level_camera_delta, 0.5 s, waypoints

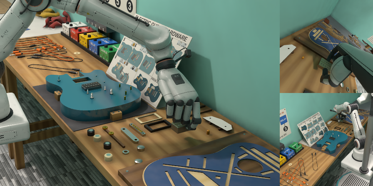R 155 665 1237, 1 100 -1, 49 -2 -87, 18, tips 24 40 154, 24 93 156, 9 64 89, -14 61 80, -31 59 72. Base. Camera 1520, 1 41 91, 100 -2 0

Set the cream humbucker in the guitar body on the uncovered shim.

R368463640499499500485t501507498i501492497m500499500r500500500l501499501 B500500500
